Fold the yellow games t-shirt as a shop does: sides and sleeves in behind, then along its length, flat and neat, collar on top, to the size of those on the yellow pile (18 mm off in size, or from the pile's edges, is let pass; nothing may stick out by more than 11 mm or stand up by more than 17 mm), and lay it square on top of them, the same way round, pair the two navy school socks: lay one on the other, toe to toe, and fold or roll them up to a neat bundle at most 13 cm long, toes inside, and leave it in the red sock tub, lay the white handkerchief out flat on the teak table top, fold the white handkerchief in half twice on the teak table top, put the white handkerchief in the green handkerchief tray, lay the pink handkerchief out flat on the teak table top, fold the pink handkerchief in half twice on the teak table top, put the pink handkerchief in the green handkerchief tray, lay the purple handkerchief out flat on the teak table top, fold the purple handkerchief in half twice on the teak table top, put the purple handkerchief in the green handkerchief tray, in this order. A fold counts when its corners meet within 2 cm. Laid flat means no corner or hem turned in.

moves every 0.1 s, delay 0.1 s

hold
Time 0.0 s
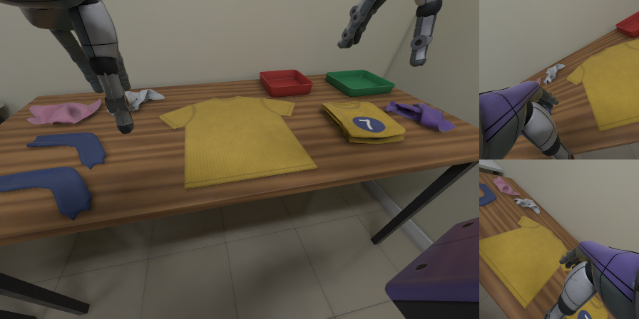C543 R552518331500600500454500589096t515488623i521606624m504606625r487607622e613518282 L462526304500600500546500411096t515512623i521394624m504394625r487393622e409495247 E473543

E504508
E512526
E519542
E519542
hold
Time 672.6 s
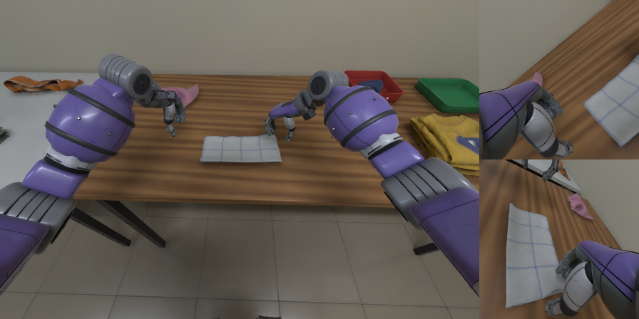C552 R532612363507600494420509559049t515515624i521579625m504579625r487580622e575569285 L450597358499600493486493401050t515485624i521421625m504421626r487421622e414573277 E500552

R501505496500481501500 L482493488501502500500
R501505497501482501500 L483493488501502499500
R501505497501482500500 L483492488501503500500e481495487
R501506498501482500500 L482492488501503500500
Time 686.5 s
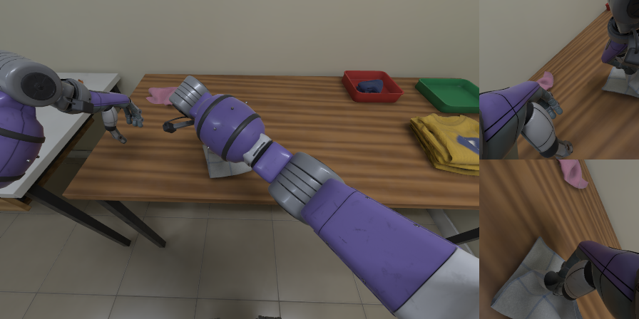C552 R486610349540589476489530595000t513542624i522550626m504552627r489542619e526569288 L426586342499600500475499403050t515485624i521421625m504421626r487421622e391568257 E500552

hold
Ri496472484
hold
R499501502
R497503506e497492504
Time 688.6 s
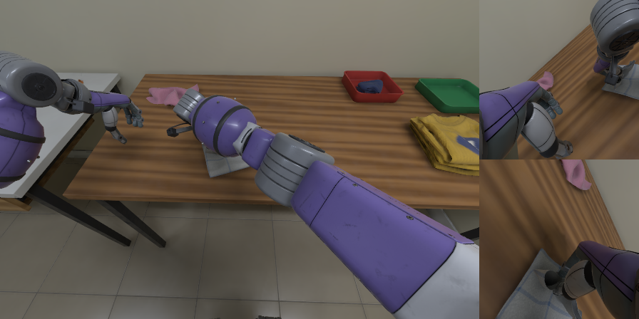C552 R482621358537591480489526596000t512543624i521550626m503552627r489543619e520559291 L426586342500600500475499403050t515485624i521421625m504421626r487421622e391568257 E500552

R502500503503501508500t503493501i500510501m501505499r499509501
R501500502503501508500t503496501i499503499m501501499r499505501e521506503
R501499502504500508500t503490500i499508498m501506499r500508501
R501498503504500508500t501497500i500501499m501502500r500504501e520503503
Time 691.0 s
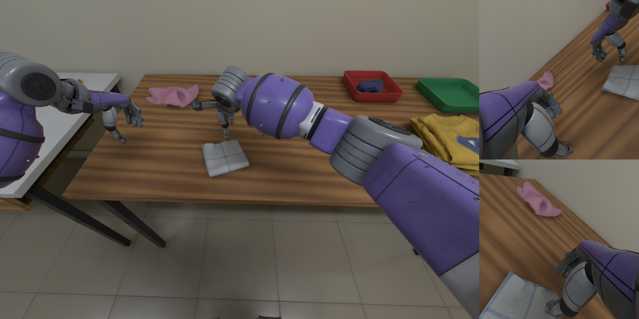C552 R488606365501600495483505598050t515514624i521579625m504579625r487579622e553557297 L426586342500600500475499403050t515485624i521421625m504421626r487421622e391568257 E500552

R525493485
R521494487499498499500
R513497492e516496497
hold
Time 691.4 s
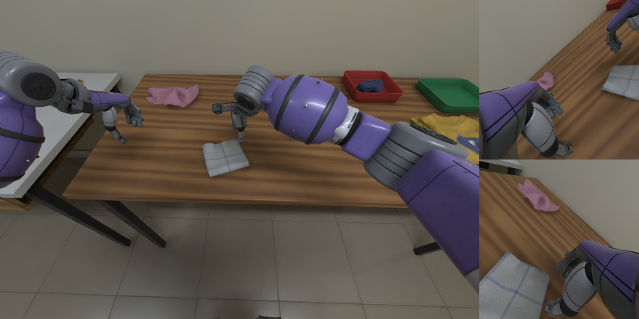C552 R499603358501600494480506598050t515514624i521579625m504579625r487579622e567557295 L426586342500600500475500403050t515485624i521421625m504421626r487421622e391568257 E500552

R500500500499500500500
hold
R500500499
R496503490500498500500
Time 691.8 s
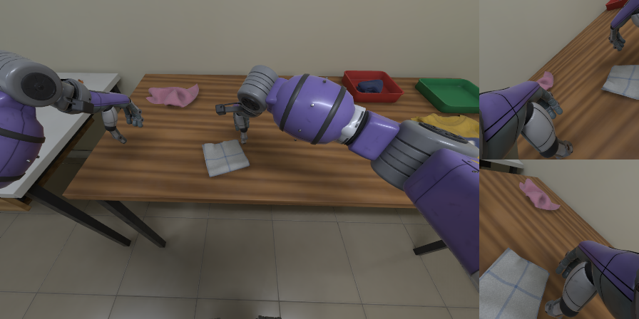C552 R500603357502600493479507598050t515514624i521579625m504579625r487579622e568556295 L426586342499600500475499403050t515485624i521421625m504421626r487421622e391568257 E500552

R491506480500497500500
R487510473500496500500
R486513471500494500500
R487516472499493501500
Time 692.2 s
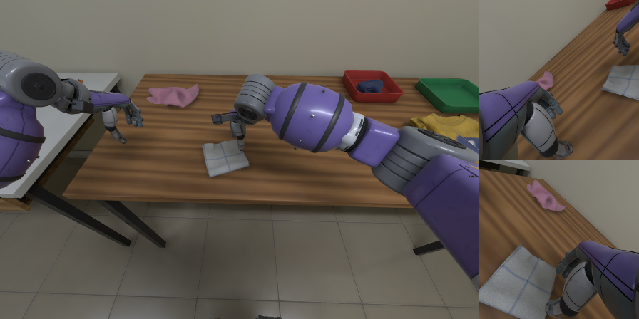C552 R497605350502600493475507597050t515514624i521579625m504579625r487579622e569559293 L426586342500600500475499403050t515485624i521421625m504421626r487421622e391568257 E500552

R488517475499493501500
R491518481500494500500
R494519487500494500500
R498518494500495500500e502504497
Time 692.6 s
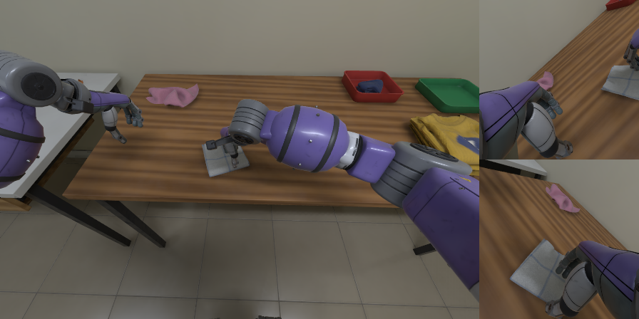C552 R492612339502600493466507594050t515514624i521579625m504579625r487579622e570564290 L426586342500600500475499403050t515485624i521421625m504421626r487421622e391568257 E500552

R500518499500496500500
R500516500500497500500
R500514500
R500508500500499500500
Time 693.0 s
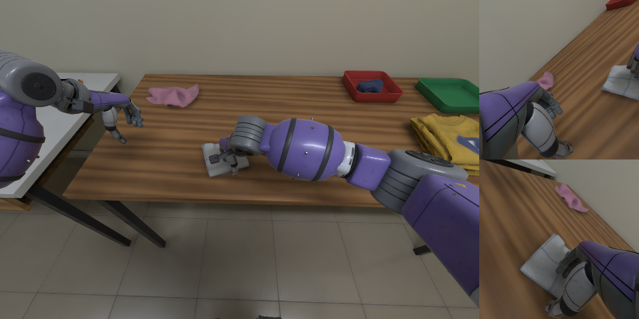C552 R491620338503600493460507591050t515514624i521579625m504579625r487579622e570566289 L426586342499600500475499403050t515485624i521421625m504421626r487421622e391568257 E500552

hold
hold
hold
R501502498500501500500
R501504495500502500500
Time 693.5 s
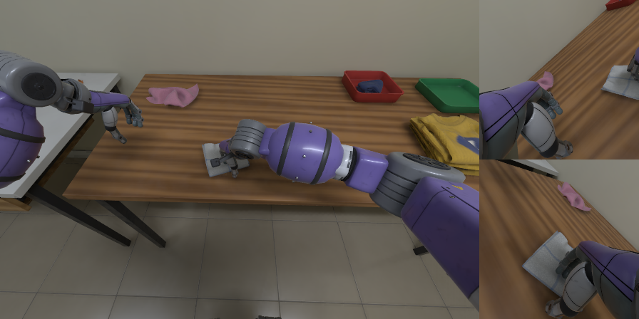C552 R491622338503600493459507591050t515514624i521579625m504579625r487579622e570567289 L426586342499600500475499403050t515485624i521421625m504421626r487421622e391568257 E500552

R502504491500504500500
R502503487500506500500
R503503483500508500500
R503502480499509500500
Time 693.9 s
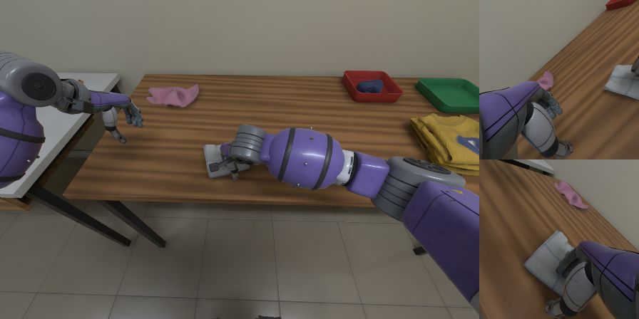C552 R492623335502600494464506593050t515514624i521580625m504579625r487579622e571569287 L426586342499600500475499403050t515485624i521421625m504421626r487421622e391568257 E500552

R503502478499511500500
R502503478499512499500
R502502479499512499500
R502502480499511500500m499500500
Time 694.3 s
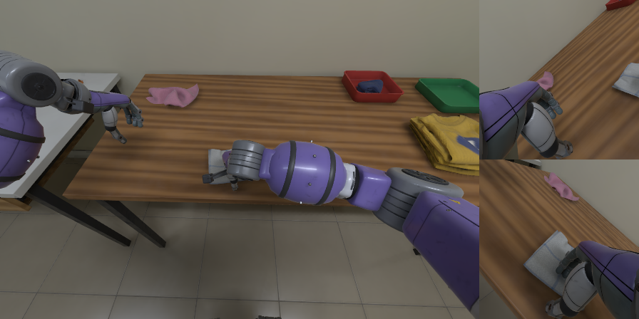C552 R493623326501600494479506598050t515514624i521580625m504580625r487579622e571573284 L426586342500600500475499403050t515485624i521421625m504421626r487421622e391568257 E500552

R502502482499510500500
R501503484500509499500
R501504485504507499500
R502505486510505500500
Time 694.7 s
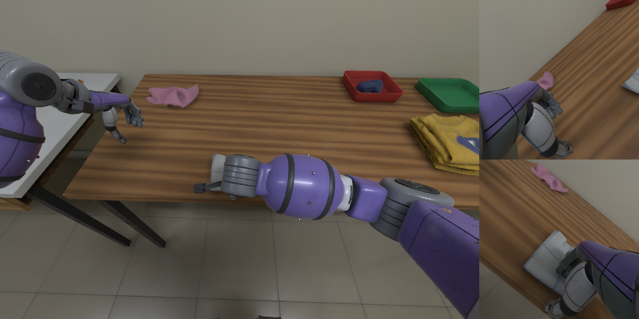C552 R494623319500600495494505600051t515514624i521580625m504580625r487579622e570577282 L426586342499600500475499403050t515485624i521421625m504421626r487421622e391568257 E500552

R502506486513504500500m500499501
R502506486515504500500
R502507486516503500500m500498501
R502508487517502499500m501497500
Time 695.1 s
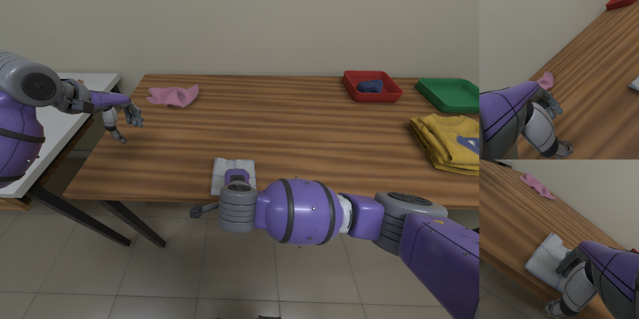C552 R494624314500599513501487599051t515514624i521579625m503581626r487579622e570582277 L426586342500600500475499403050t515485624i521421625m504421626r487421622e391568257 E500552

R502508488517501499500
R502508489517500500500
R503508490518500500500m500496499
R502508491518500499500
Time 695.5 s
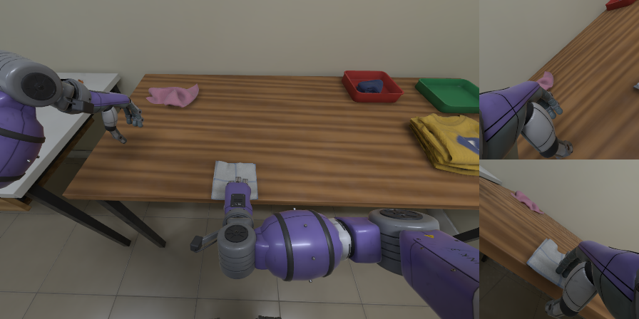C552 R495626310501592538502462592051t515514624i521579625m504581626r487579622e570587271 L426586342500600500475499403050t515485624i521421625m504421626r487421622e391568257 E500552

R502509493518500499500
R502508494517500500500
R501508495517500500500
R501508496516500500500m500496499
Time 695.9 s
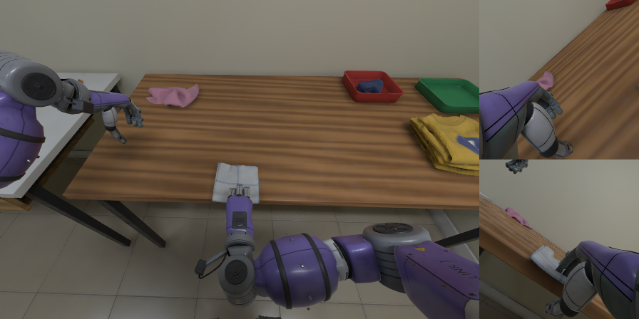C552 R496629308501579561502439579050t515514624i521580625m504580625r487579622e569591267 L426586342499600500475499403050t515485624i521421625m504421626r487421622e391568257 E500552

R501507498515500500500
R501506499513500499500
R500504499508500499500
Rm499497500
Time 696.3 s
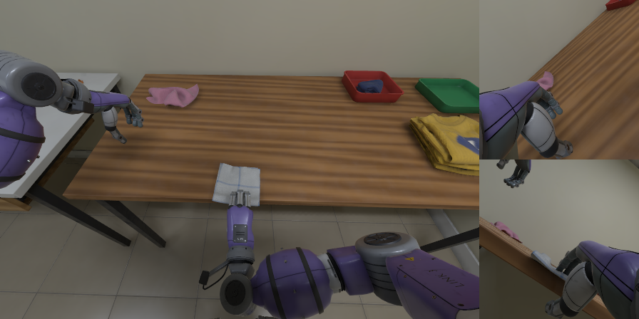C552 R497630308502564577502423564051t515514624i521580625m504579625r487579622e566594263 L426586342499600500475499403050t515485624i521421625m504421626r487421622e391568257 E500552

Ri500498500
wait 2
R500501500t500503500i500496500m500496500r500498500
R500499500t501506500m500498500r500495500
R500498500t502520497i500489499m501494499r500495500e503503494
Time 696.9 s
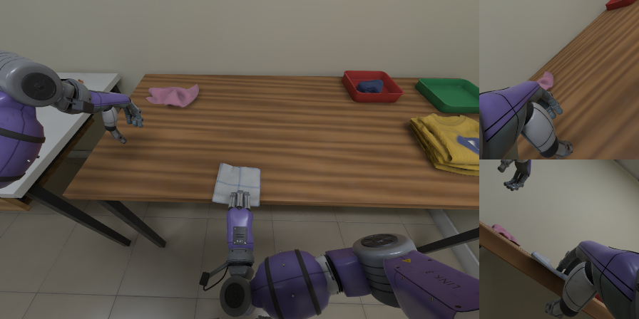C552 R496630308502561579501421561050t515515625i521580626m504579625r487579622e565594263 L426586342499600500475499403050t515485624i521421625m504421626r487421622e391568257 E500552

R501498500t500503500i500496500m500495500e504504492
R501498500t499501500i500495500m500495500r500496500
R500499501t499498501i500501500m500495500r500495500
R500498502i500501500m500495500r500495500
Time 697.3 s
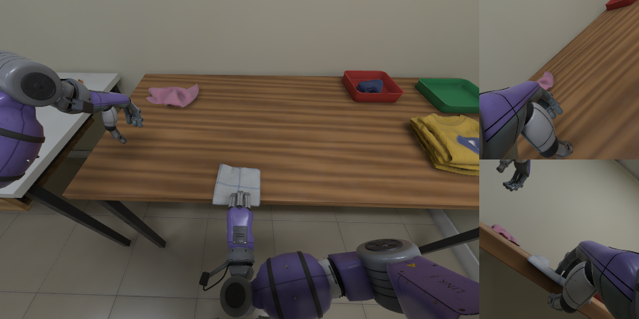C552 R497629308502562579501421562036t515523624i521575626m504574625r487574622e567595261 L426586342500600500475499403050t515485624i521421625m504421626r487421622e391568257 E500552

R500498501t500506499i500495499m500498499r500496500e502502495
R500498501t502519495i500485497m500494498r500496500
R500498500t500503500i500496500m500495500r500496500
R500497501t500499502i500497501m500496501r500495500
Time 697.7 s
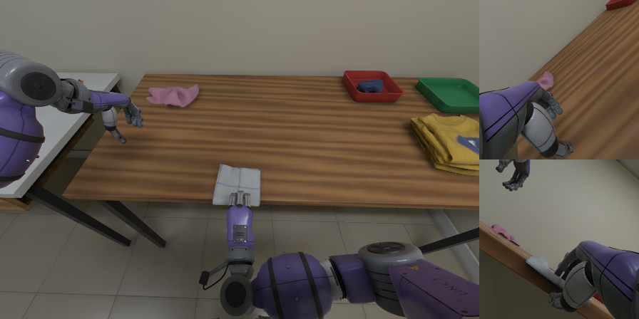C552 R497628308502562578501422562024t515531623i521570625m504570625r487568622e567595260 L426586342499600500475499403050t515485624i521421625m504421626r487421622e391568257 E500552

R500498501t499496503i500498501m500497501r500495500
R500497502t500501501i500496500m500495500r500495500
R500497501t500505500i500494500m500495500r500494500
R500497501t500506500i500495500m500495500r500494500
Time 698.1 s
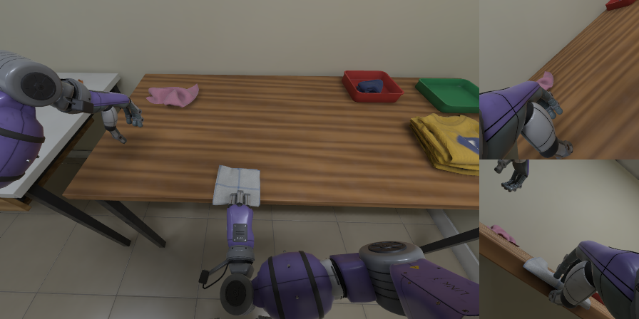C552 R497627308502562579501421562019t515531625i521566625m504565625r487562622e568595260 L426586342499600500475499403050t515485624i521421625m504421626r487421622e391568257 E500552

R500498501i500495500m500494500r500494500
R500498502t500506500i500494500m500494500r500494500
Rt500508499i500494500m500494500r500494499
R500499501t500505499i500493500m500493499r500493499
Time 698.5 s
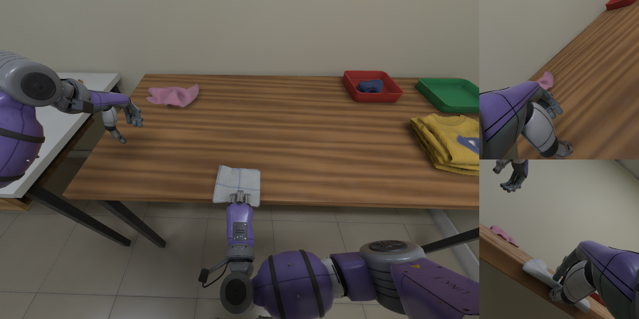C552 R497626309502562579501421562012t515533626i521561626m504560626r487556622e568595261 L426586342499600500475499403050t515485624i521421625m504421626r487421622e391568257 E500552

Rt500505498i500492499m500492499r500493499
Ri500491498m500492498r501493499
Ri500491498r501497499
Rm501497498
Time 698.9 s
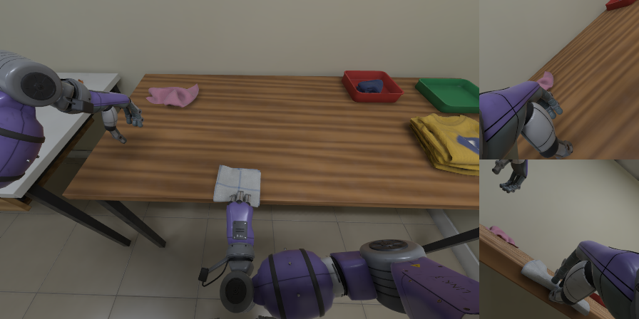C552 R497625309502562579501421562009t515531626i522555626m503555627r486552623e568594261 L426586342499600500475499403050t515485624i521421625m504421626r487421622e391568257 E500552

Rt502524492i498489495m501492496r501495498
Rt505540483i497479490m501487494r501493497
Rt507550471i497472484m501484491r502492496
Rt509549472m502484491r502492496
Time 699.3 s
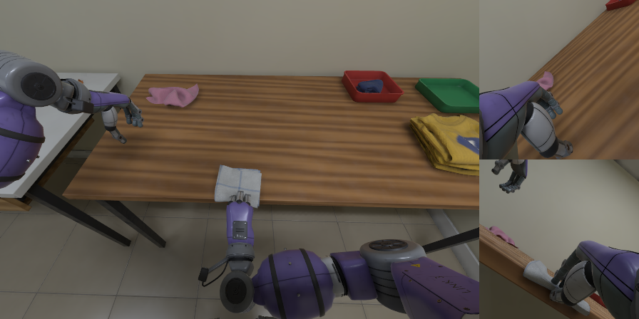C552 R496625309502561579501421561006t513533625i521554626m503554626r487551623e568594261 L426586342499600500475499403050t515485624i521421625m504421626r487421622e391568257 E500552

hold
Rt509545473i497472485r501494497
hold
hold
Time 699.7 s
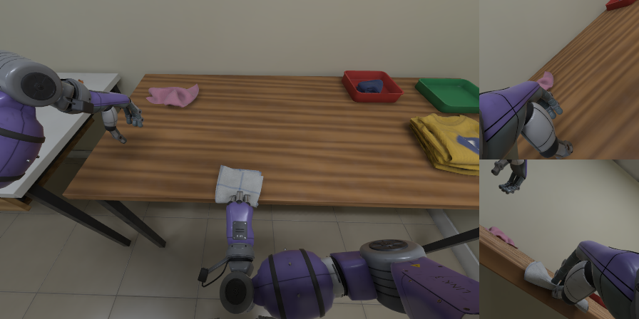C552 R496625309502561579502421561002t512537624i521554626m504553626r488549622e568595261 L426586342499600500475500403050t515485624i521421625m504421626r487421622e391568257 E500552

Rm501484491
hold
R501503501
R501498501
R501492501
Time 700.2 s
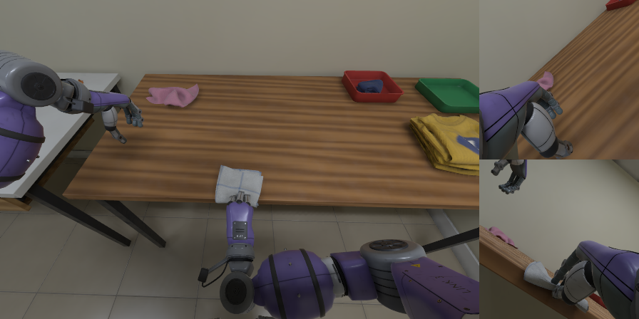C552 R497624309502561579501421561001t511537624i521553626m502553626r488549622e568594261 L426586342499600500475499403050t515485624i521421625m504421626r487421622e391568257 E500552

R500487502
R500483503e504499498
R501479503e506500496
R503475506e507497501
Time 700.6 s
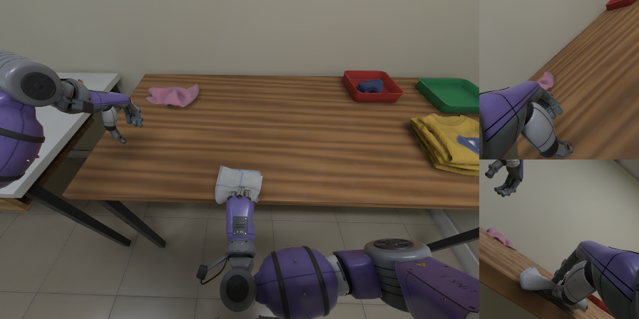C552 R497618310502562578501422562000t512538624i522553626m502553626r488549622e569594261 L426586342500600500475500403050t515485624i521421625m504421626r487421622e391568257 E500552

R506470512e509491509
R510465518e513486513
R515463523e517483515
R519463527e520480515
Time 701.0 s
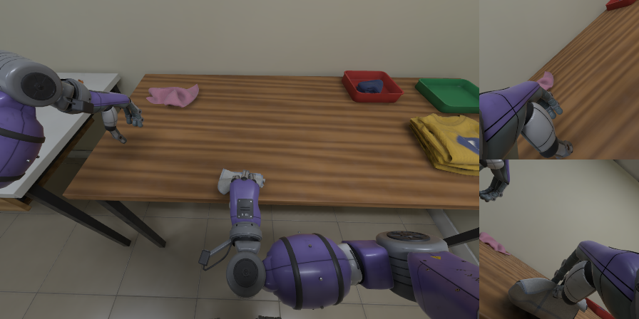C552 R500605316502562578501422562000t512538624i522553626m502552626r488549622e574591264 L426586342500600500475499403050t515485624i521421625m504421626r487421622e391568257 E500552

R520467528e520479514
R521468529499500501500
R522471528498500501500
R523473528497500500500
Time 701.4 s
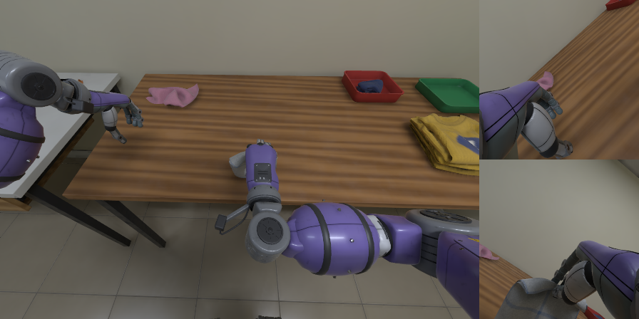C552 R509591328501563578502422563000t512538624i522553626m502552626r488549622e583582270 L426586342500600500475499403050t515485624i521421625m504421626r487421622e391568257 E500552

R524476528497500500500
R525477528497500500500e521474506
R525480527497500500500e520474505
R525482527497500500500e519476501
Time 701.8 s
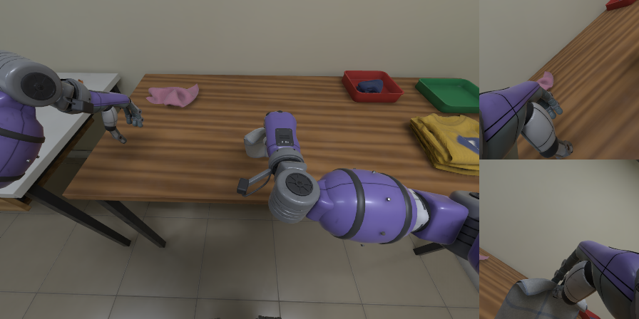C552 R519580340501566575502425566000t512538624i522553626m502552626r488549622e592571272 L426586342500600500475499403050t515485624i521421625m504421626r487421622e391568257 E500552

R525484526e517479499
R523487523498500500500e515481498
R521490520498500500500
R520491519498500500500
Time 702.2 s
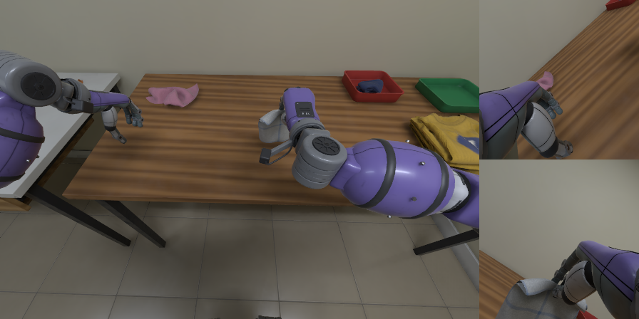C552 R529574350502569572502428569000t512538624i522553626m502552626r488549622e599562272 L426586342500600500475499403050t515485624i521421625m504421626r487421622e391568257 E500552

R517494516
R513496512499500500500
R507498507
hold
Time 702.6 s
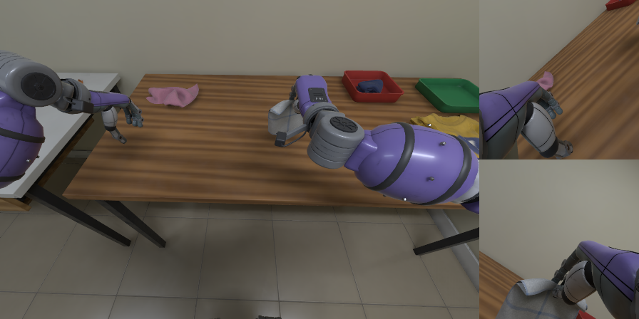C552 R536572356502571571502429571000t512538624i522553626m502552626r488549622e603558271 L426586342499600500475499403050t515485624i521421625m504421626r487421622e391568257 E500552

hold
hold
hold
hold
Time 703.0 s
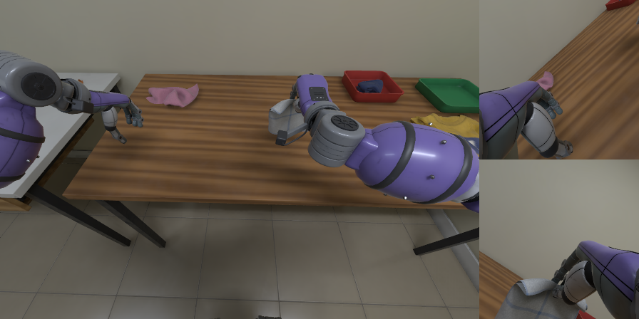C552 R536572357502571571502429571000t512538624i522553626m502552626r488549622e603558271 L426586342499600500475499403050t515485624i521421625m504421626r487421622e391568257 E500552

hold
hold
hold
B501498500
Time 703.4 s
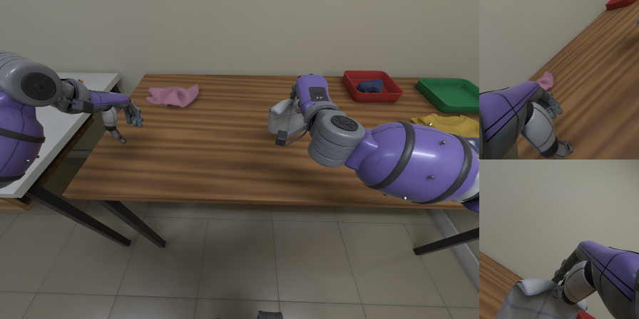C552 R536572357502571571502429571000t512538624i522553626m502552626r488549622e603558271 L426586342499600500475499403050t515485624i521421625m504421626r487421622e391568257 E500552

B501496500
B502494500
B502492500
B502490500
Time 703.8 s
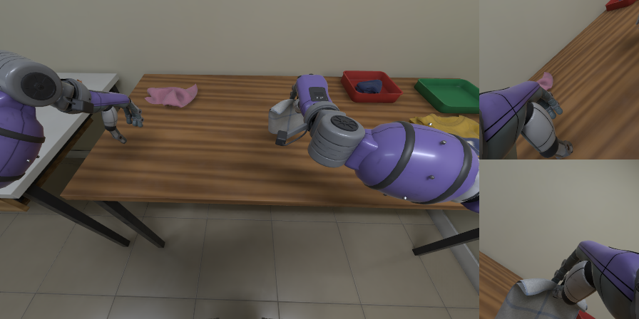C552 R536572357502571571502429571000t512538624i522553626m502552626r488549622e603558271 L426586342500600500475499403050t515485624i521421625m504421626r487421622e391568257 E500552

B502488500
B503487500
B504485499
R500500500 B504483499
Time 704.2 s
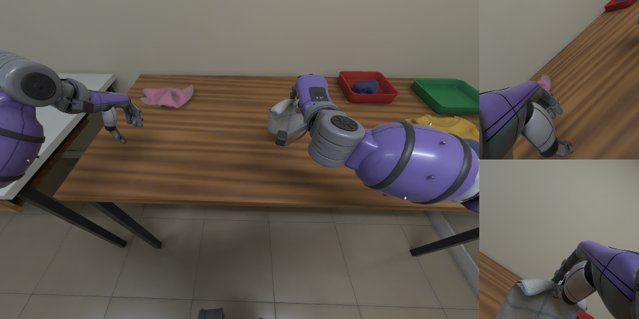C552 R536572357502571571502429571000t512538624i522553626m502552626r488549622e602558271 L426586342500600500475500403050t515485624i521421625m504421626r487421622e391568257 E500552

B504481500
B505479500
B506478500
B506477500
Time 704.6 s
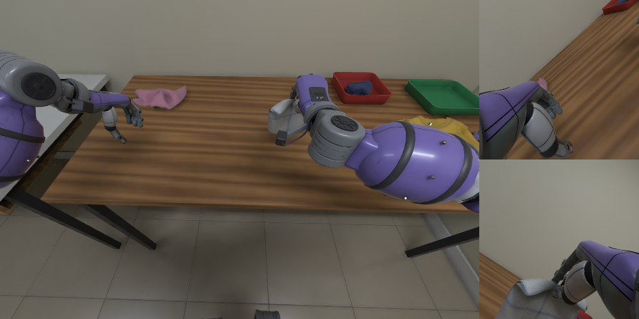C552 R536572356502571571502429571000t512538624i522553626m502552626r488549622e602558271 L426586342500600500475500403050t515485624i521421625m504421626r487421622e390568257 E500552

B506475500
B506473499
B506472499
B507471499
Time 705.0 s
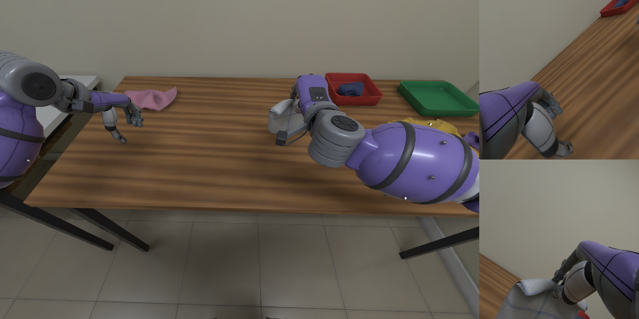C552 R536572356502571571502429571000t512538624i522553626m502552626r488549622e601558271 L426586342500600500475499403050t515485624i521421625m504421626r487421622e390568256 E500552

B507470500
B507469500
B508467500
B508465499
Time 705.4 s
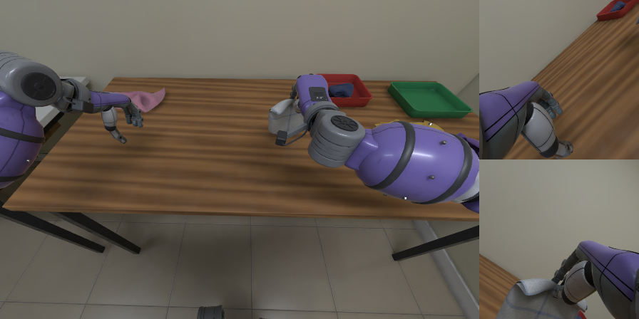C552 R536572356502571571502429571000t512538624i522553626m502552626r488549622e601558271 L426586342500600500475500403050t515485624i521421625m504421626r487421622e390568256 E500552

B508465499
B508464499
B509463500
B509462500
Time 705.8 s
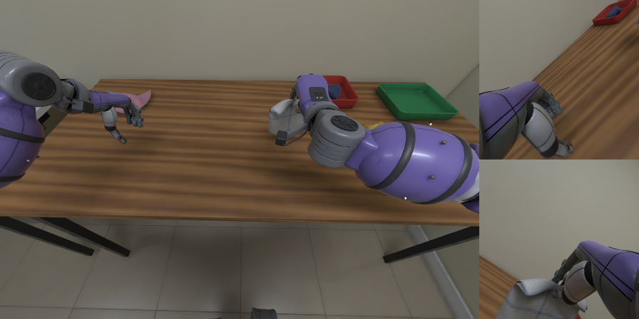C552 R536572356502571571502429571000t512538624i522553626m502552626r488549622e601558271 L426586342500600500475499403050t515485624i521421625m504421626r487421622e389568256 E500552

B509462499
B509461499
B509460499
B510460500
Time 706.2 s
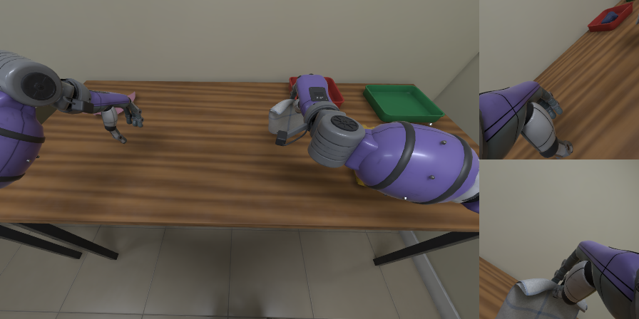C552 R536572356502571571502429571000t512538624i522553626m502552626r488549622e601558271 L426586342499600500475499403050t515485624i521421625m504421626r487421622e389568256 E500552

B510459500
B510459499
B509458499
B510458499
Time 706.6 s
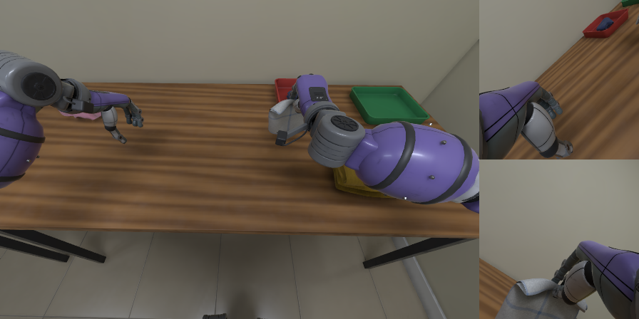C552 R536572356502571571502429571000t512538624i522553626m502552626r488549622e601558270 L426586342500600500475499403050t515485624i521421625m504421626r487421622e389568256 E500552

B510458500
B510458499
B509459499
B509459499
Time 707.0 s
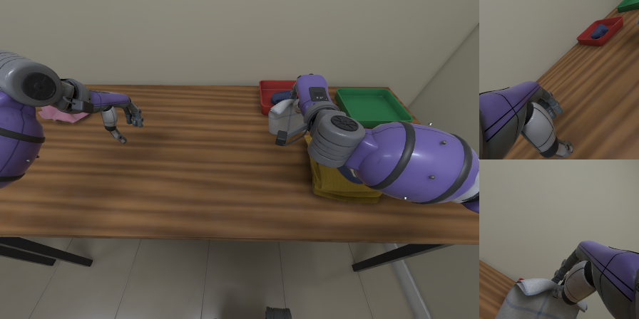C552 R536572356502571571502429571000t512538624i522553626m502552626r488549622e601558270 L426586342499600500475499403050t515485624i521421625m504421626r487421622e389568256 E500552

B510459500
B510459500
B510460499
B509461499
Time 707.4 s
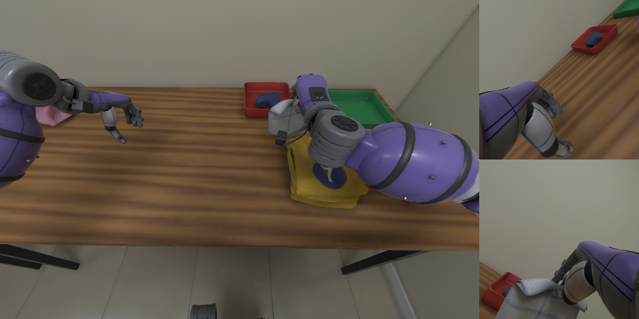C552 R536572356501571571502429571000t512538624i522553626m502552626r488549622e601558270 L425586342499600500475499403050t515485624i521421625m504421626r487421622e389568256 E500552

B509461499
B509462500
B509463500
B509463500
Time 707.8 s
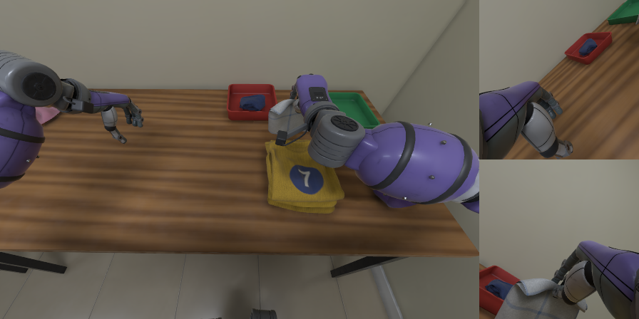C552 R536572356501571571502429571000t512538624i522553626m502552626r488549622e601558270 L426586342499600500475499403050t515485624i521421625m504421626r487421622e389568256 E500552

B508464499
B508465499
B508466499
B508467500
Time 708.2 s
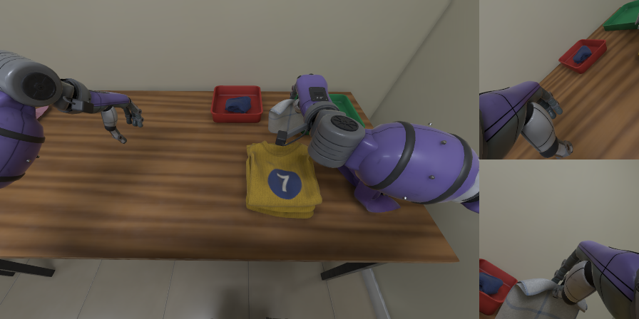C552 R536572356502571571502429571000t512538624i522553626m502552626r488549622e601558271 L426586342499600500475499403050t515485624i521421625m504421626r487421622e389568256 E500552

B507468500
B507469500
B507471499
B507473499
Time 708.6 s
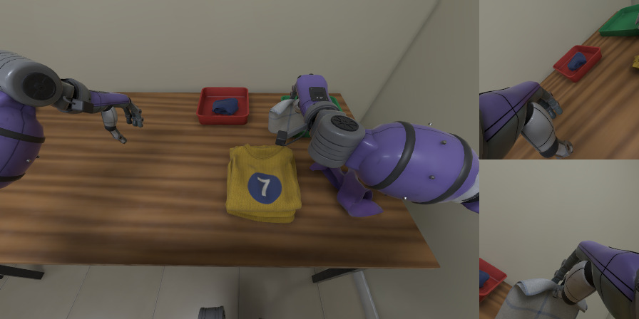C552 R536572356502571571502429571000t512538624i522553626m502552626r488549622e601558271 L426586342499600500475499403050t515485624i521421625m504421626r487421622e390568256 E500552

B506474499
B506475500
B505477500
B505478500
